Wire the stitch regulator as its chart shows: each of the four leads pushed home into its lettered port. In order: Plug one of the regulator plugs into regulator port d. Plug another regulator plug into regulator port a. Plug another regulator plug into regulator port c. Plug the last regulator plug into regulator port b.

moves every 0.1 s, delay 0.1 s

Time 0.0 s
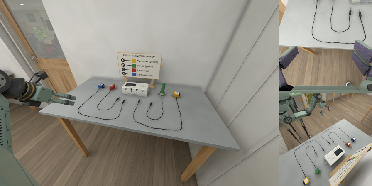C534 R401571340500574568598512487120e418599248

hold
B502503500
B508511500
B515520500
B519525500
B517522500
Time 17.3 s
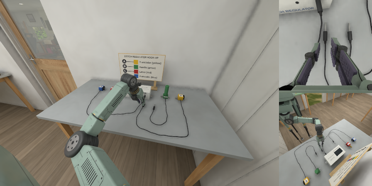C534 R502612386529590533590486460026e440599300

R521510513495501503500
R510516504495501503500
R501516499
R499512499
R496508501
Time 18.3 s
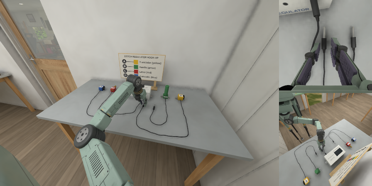C534 R505620391526593526590486459026e445599305

R500511498
R500508499
hold
R501502500
hold
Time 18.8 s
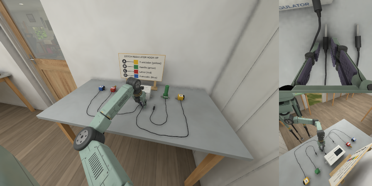C534 R505624391526593527590486459026e444601304

hold
R501501500500500500474
hold
hold
R500501500
hold
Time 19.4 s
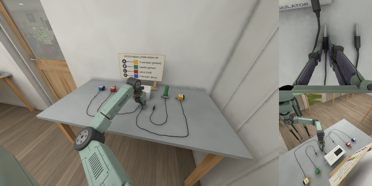C534 R505624391526593527590486460014e444601304

hold
R500495499
R501485498
R502475496
R503470495e502487505
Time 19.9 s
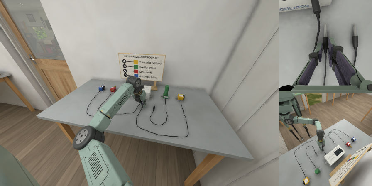C534 R505620390526593527590486460013e444599304

R496472498500499500500
R484476504499497500500
R470482510499495500500
R460489514500493500500
R456495516501493500500
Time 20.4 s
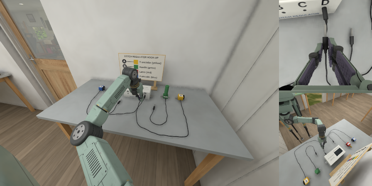C534 R498608392525593527592486464013e444592305

R455499517501493500500
R456504518500494500500
R456508519500493500500
R461512517500494501500
R471514514501495501500
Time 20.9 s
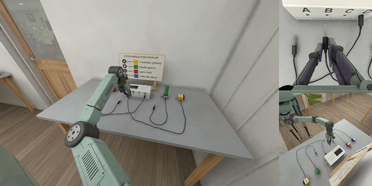C534 R474609401522593530596485476013e441589303

R483514511501496501500
R492512507
R497507504
R500503501
hold
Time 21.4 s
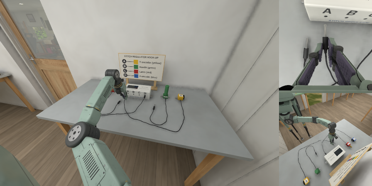C534 R467615405519593531597486480013e441591303

hold
R500500500
R501500503
R503500509500501500500
R503500513
R503500512
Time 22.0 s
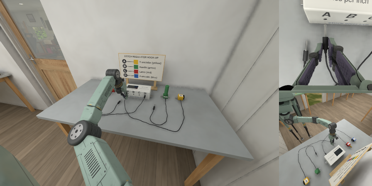C534 R468615408520593531597486479013e443590304

R503499512
R503499515501500500500
R503500517
R504500517
R504500516
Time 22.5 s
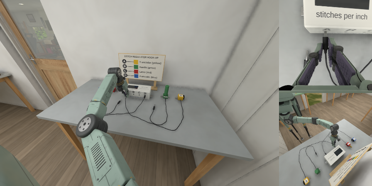C534 R470615415520593530597486479013e450586311

R504500514
R503500510
hold
hold
R501500501
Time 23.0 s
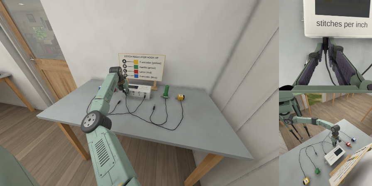C534 R470615418520593530597486479013e452585313

R500500498
hold
hold
R501499499500500499513
hold
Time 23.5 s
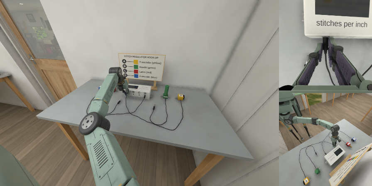C534 R470615417520593532597486479013e451586312

hold
hold
hold
hold
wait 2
R497490495
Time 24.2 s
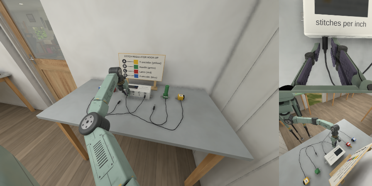C534 R470615417520593532597486479026e451586312

R494480488500501500500
R486472479501502500500
R479472473502503500500e477499479
R471479468503504499500e473505473
R467491467503504498500e472510470
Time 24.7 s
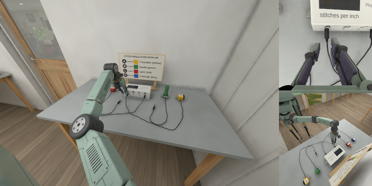C534 R465605409521592533596487477026e444584306

R465506469503504499500e474517469
R467518473502504499500
R478525484502503499500
R489524494501502499500
R497515499
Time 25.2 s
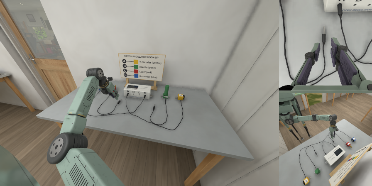C534 R449608395525590537594486470026e432593291

hold
R500500499
hold
hold
R502504506499501501500
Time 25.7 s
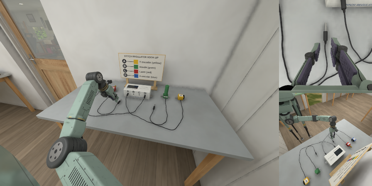C534 R449612395526589537594486469026e432595290

R505508512498501501500
R507513514497501501500
R506515511496500501500
R505517507496500501500
R504517504497501501500
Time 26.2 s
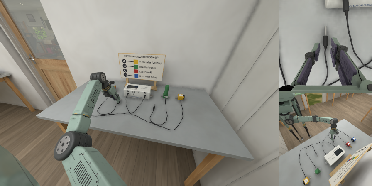C534 R451618400525592531594486468026e436594297

R503515502
R501511500
R500507499
hold
R501502500
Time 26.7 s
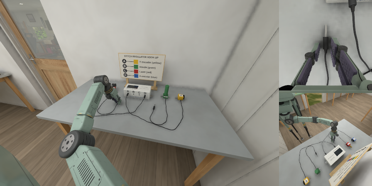C534 R452624400524592530594486468026e437596297

hold
hold
R500502500499500500474
hold
hold
hold
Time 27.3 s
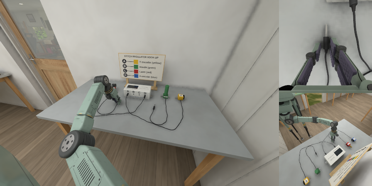C534 R452624400524593529594486468020e437596297

R499501501
hold
R500496500
R502488500
R510477499
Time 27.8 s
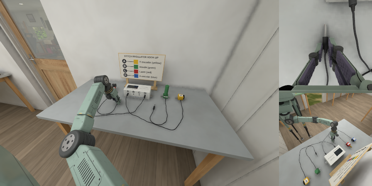C534 R452623400524593529594486468013e437596297

R521470498501498500500
R531473497500497500500
R538479497500497500500
R542487497500497500500
R544493497500496500500
